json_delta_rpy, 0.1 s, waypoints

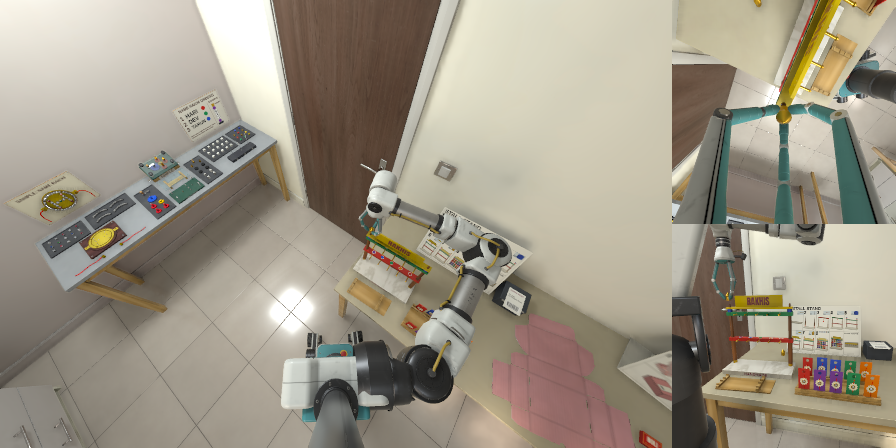R 544 -181 340, 0 0 -100, -72 69 0, 15, tips 0 -14 199, 11 7 199, -14 8 199. Base. Camera 48 -10 1197, 53 -1 -85, -3 -100 0

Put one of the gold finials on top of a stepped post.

{"arm": {"position": {"x": 0.4, "y": -0.8, "z": -7.6}, "rotation": {"roll": 0.0, "pitch": 0.1, "yaw": 0.3}, "grip": 0.01, "thumb": {"thumb_x": 0.0, "thumb_y": 11.2, "thumb_z": -3.4}, "index": {"index_x": -17.9, "index_y": -8.1, "index_z": -6.9}, "middle": {"middle_x": 17.3, "middle_y": -10.8, "middle_z": -7.1}}, "base": {"forward": 0.0, "left": -0.1, "turn_left": 0.0}}
